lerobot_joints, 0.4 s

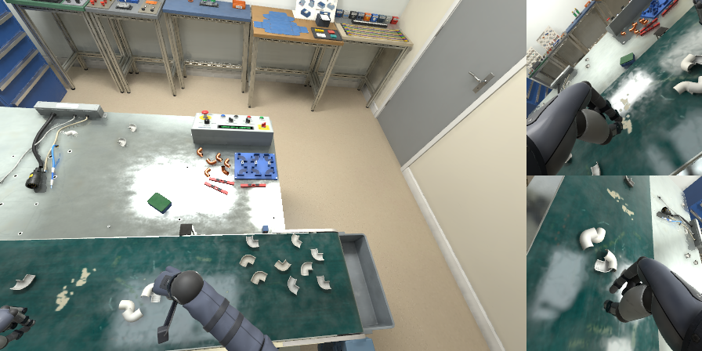R joints 65 22 -65 80 73 -74 -21, 577 -32 204, -3 -16 -99, 32 93 -16, 4, tips 15 33 125, 16 61 125, 7 43 74, -10 40 66, -21 39 59. L joints 40 67 -35 124 56 -72 38, 507 288 291, 6 -2 -100, -99 16 -6, 0, tips 14 -39 124, 19 -50 125, 6 -44 68, -10 -41 61, -22 -40 55. Torso joints 760. Base. Camera 492 -205 1011, 55 -13 -83, -4 -99 13
{"right_j1.pos": 64.8, "right_j2.pos": 21.9, "right_j3.pos": -64.9, "right_j4.pos": 80.4, "right_j5.pos": 72.9, "right_j6.pos": -73.5, "right_j7.pos": -21.1, "right_grip.pos": 5, "right_thumb_x.pos": 14.8, "right_thumb_y.pos": 32.9, "right_thumb_z.pos": 124.6, "right_index_x.pos": 15.6, "right_index_y.pos": 61.2, "right_index_z.pos": 125.4, "right_middle_x.pos": 6.6, "right_middle_y.pos": 43.5, "right_middle_z.pos": 74.3, "right_ring_x.pos": -9.8, "right_ring_y.pos": 40.0, "right_ring_z.pos": 65.7, "right_little_x.pos": -21.4, "right_little_y.pos": 39.3, "right_little_z.pos": 59.1, "left_j1.pos": 40.5, "left_j2.pos": 67.4, "left_j3.pos": -35.3, "left_j4.pos": 123.5, "left_j5.pos": 55.6, "left_j6.pos": -72.2, "left_j7.pos": 37.7, "left_grip.pos": 0, "left_thumb_x.pos": 14.1, "left_thumb_y.pos": -38.6, "left_thumb_z.pos": 123.5, "left_index_x.pos": 18.6, "left_index_y.pos": -49.6, "left_index_z.pos": 125.1, "left_middle_x.pos": 6.5, "left_middle_y.pos": -43.8, "left_middle_z.pos": 68.5, "left_ring_x.pos": -9.9, "left_ring_y.pos": -41.1, "left_ring_z.pos": 60.9, "left_little_x.pos": -21.5, "left_little_y.pos": -39.7, "left_little_z.pos": 55.4, "t1.pos": 760.2, "forward.pos": 0.0, "left.pos": 0.0, "turn_left.pos": 0.0}

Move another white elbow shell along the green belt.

{"right_j1.pos": 67.8, "right_j2.pos": 8.7, "right_j3.pos": -69.6, "right_j4.pos": 69.8, "right_j5.pos": 75.4, "right_j6.pos": -75.6, "right_j7.pos": -32.6, "right_grip.pos": 5, "right_thumb_x.pos": 14.8, "right_thumb_y.pos": 33.0, "right_thumb_z.pos": 124.6, "right_index_x.pos": 15.3, "right_index_y.pos": 61.9, "right_index_z.pos": 125.3, "right_middle_x.pos": 6.6, "right_middle_y.pos": 43.5, "right_middle_z.pos": 73.7, "right_ring_x.pos": -9.8, "right_ring_y.pos": 39.9, "right_ring_z.pos": 65.7, "right_little_x.pos": -21.2, "right_little_y.pos": 39.3, "right_little_z.pos": 59.1, "left_j1.pos": 40.5, "left_j2.pos": 67.3, "left_j3.pos": -35.4, "left_j4.pos": 123.6, "left_j5.pos": 55.5, "left_j6.pos": -72.2, "left_j7.pos": 37.8, "left_grip.pos": 0, "left_thumb_x.pos": 14.3, "left_thumb_y.pos": -41.6, "left_thumb_z.pos": 122.4, "left_index_x.pos": 18.6, "left_index_y.pos": -51.6, "left_index_z.pos": 125.1, "left_middle_x.pos": 6.5, "left_middle_y.pos": -43.8, "left_middle_z.pos": 67.9, "left_ring_x.pos": -10.0, "left_ring_y.pos": -41.9, "left_ring_z.pos": 61.2, "left_little_x.pos": -21.1, "left_little_y.pos": -39.8, "left_little_z.pos": 55.4, "t1.pos": 760.9, "forward.pos": 0.0, "left.pos": 0.0, "turn_left.pos": 0.0}
